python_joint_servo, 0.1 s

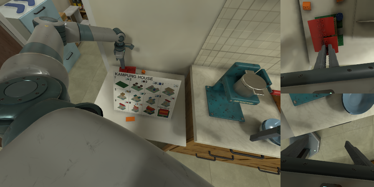R joints 122 64 -137 130 89 -69 61, 443 -359 311, 0 0 -100, 0 -100 0, 128. L joints 72 62 -96 82 84 -67 -39, 586 527 132, 0 1 -100, -86 -50 0, 9. Torso joints 829. Base. Head 34 58. Camera 112 39 800, 43 30 -85, 56 -83 0
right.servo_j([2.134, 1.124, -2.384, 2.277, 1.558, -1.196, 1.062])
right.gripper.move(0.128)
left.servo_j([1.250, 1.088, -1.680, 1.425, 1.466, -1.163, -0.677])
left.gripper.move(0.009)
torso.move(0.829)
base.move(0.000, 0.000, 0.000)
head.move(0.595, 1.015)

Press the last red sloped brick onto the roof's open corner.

left.servo_j([1.224, 1.069, -1.681, 1.393, 1.464, -1.137, -0.686])
left.gripper.move(0.000)
